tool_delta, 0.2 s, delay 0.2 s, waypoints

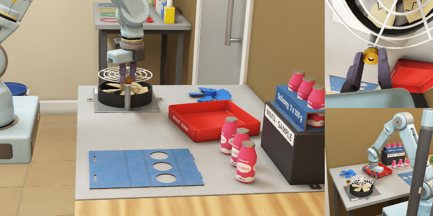R -77 467 1552, -1 100 0, 73 1 68, 25. Base. Camera 572, 1 34 94, 100 -4 0

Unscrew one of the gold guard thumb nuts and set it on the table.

R505499499500500443496 B500500500
